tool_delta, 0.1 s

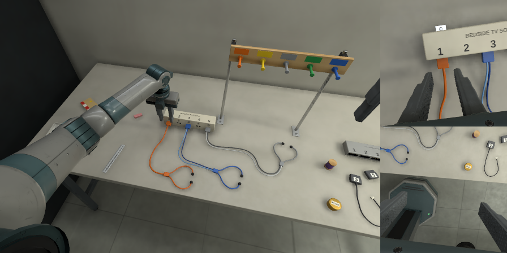R 397 299 256, 0 100 0, 96 0 -27, 128. L -109 724 636, 2 99 10, 98 0 -21, 38. Camera 808, 0 78 63, 100 0 0

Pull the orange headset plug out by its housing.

R500500500 L503501513
